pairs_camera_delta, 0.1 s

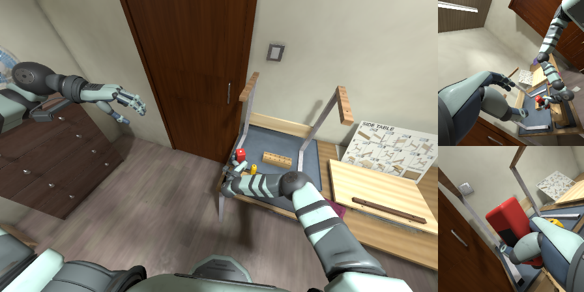R 96 45 771, -23 -67 70, 97 -21 12, 6, tips 17 28 100, 17 50 102, 4 43 101, -10 50 101. L -241 -85 412, 50 54 67, -86 39 33, 52, tips 13 -7 104, 20 -71 106, 5 -72 105, -8 -34 55. Base. Head 6 48. Camera 822, 0 -67 -74

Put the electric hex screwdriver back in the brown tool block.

R: position x=+0 y=+7 z=+5 rotation rx=+0.0 ry=-0.3 rz=+0.0 grip=-6 thumb thumb_x=+2 thumb_y=+34 thumb_z=-19 index index_x=+1 index_y=-22 index_z=-9 middle middle_x=+0 middle_y=-4 middle_z=-2 ring ring_x=+0 ring_y=-5 ring_z=-1 | L: position x=+0 y=-1 z=+1 rotation rx=-0.1 ry=+0.0 rz=+0.0 grip=-1 thumb thumb_x=+0 thumb_y=+0 thumb_z=+0 index index_x=+0 index_y=+0 index_z=+0 middle middle_x=+0 middle_y=-1 middle_z=+0 ring ring_x=+0 ring_y=+0 ring_z=+0 | base forward=+0 left=+0 turn_left=+0.0
